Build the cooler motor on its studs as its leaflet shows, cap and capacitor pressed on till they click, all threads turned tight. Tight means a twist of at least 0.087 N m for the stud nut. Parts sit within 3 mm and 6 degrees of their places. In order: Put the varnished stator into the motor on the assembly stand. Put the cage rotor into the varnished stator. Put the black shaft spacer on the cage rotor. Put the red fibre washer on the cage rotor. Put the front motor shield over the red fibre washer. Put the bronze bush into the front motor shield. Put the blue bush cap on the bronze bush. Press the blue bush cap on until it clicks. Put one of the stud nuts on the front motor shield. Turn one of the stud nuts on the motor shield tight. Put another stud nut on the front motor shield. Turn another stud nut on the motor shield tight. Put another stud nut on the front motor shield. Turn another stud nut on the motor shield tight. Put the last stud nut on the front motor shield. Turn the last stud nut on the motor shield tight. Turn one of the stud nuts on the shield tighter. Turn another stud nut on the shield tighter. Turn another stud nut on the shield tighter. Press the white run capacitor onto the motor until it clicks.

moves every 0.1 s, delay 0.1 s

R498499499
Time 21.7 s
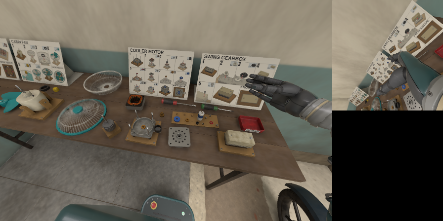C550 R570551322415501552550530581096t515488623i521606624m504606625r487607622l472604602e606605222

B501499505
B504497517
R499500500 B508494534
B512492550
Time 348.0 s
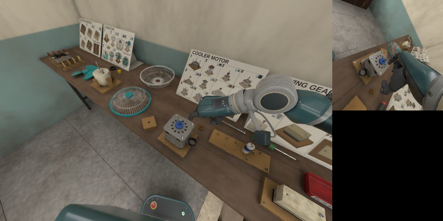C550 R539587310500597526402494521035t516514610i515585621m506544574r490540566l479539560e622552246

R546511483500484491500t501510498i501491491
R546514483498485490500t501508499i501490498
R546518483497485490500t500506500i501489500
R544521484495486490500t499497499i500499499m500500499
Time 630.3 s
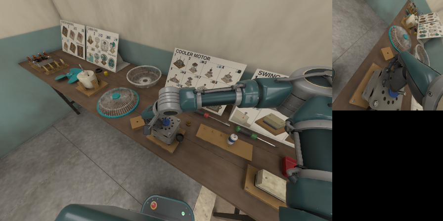C550 R488609321514599503413511549006t517532606i518562607m507544568r490542560l478540554e581540295

R498499501494460500500r500498504e495525505
R498500500495456499500r500499504
R498501499495453499500m499500501r500500502l500500501
R498500498494450499500r500500502
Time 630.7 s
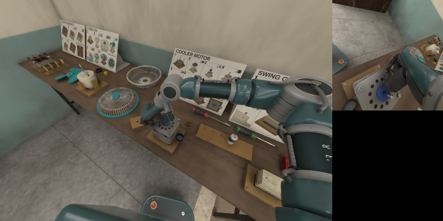C550 R488609321513599503401514491006t517532606i518562607m507544573r490540564l479540559e580548296

R498500498493446499500m500500501
R498500498493444499500e452507516
R498501498493444498500
R499500499494444498500
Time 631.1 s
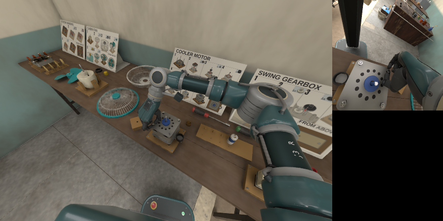C550 R488609320512599503436510424006t517532606i518562607m506544574r490540566l479539559e565555302

R499500498494444498500e449497507
R499500498494444498500
R500500498495449497500e461493501
R500501499497469498500
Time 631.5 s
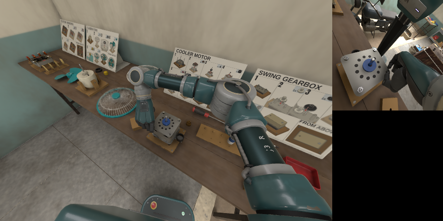C550 R487609320511599502513501401006t517532606i518563607m507544574r490540566l479539559e545555306

R501500500500489498500
hold
hold
hold
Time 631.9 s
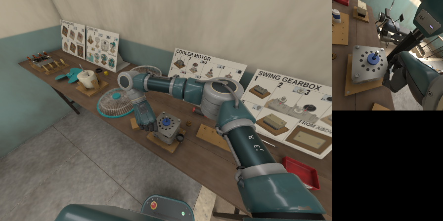C550 R488609320512599503539497408006t517532606i518563607m507544574r490540566l479539559e539554306

hold
R499500499500500500500
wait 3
Rt500505500i500496500
hold
Ri500495500
